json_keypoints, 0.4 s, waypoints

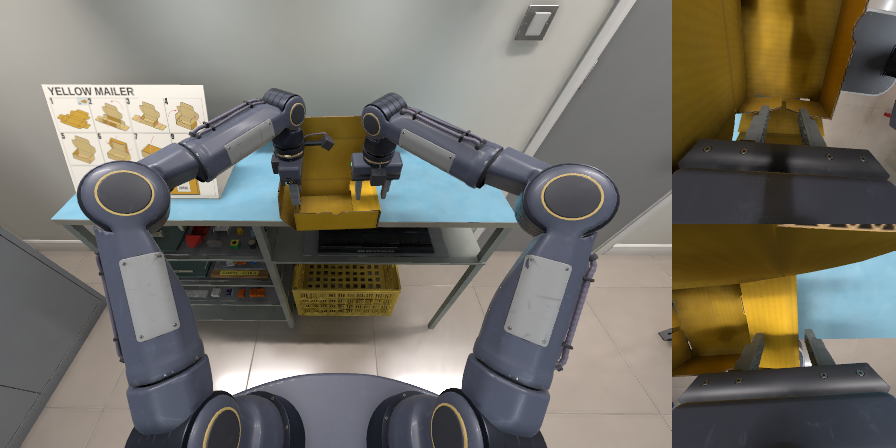R 558 -92 75, 12 1 -99, 6 -100 0, 56. L 562 103 70, -2 0 -100, -100 -4 2, 39. Base. Head 0 49. Camera 50 0 535, 66 0 -75, 0 -100 0
{"right": {"points": [543.7, -92.8, 193.8, 555.6, -54.2, 74.7, 559.8, -129.6, 74.6]}, "left": {"points": [564.4, 103.5, 190.4, 532.2, 101.8, 71.0, 591.6, 104.3, 69.8]}, "base": [0.0, 0.0, 0.000], "head": [-0.002, 0.849]}

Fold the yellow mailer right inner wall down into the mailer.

{"right": {"points": [550.3, -95.3, 161.3, 558.8, -56.6, 41.9, 563.1, -132.3, 41.7]}, "left": {"points": [566.1, 103.6, 183.2, 532.2, 102.0, 64.3, 591.5, 104.2, 62.2]}, "base": [0.1, 0.0, 0.000], "head": [-0.003, 0.850]}
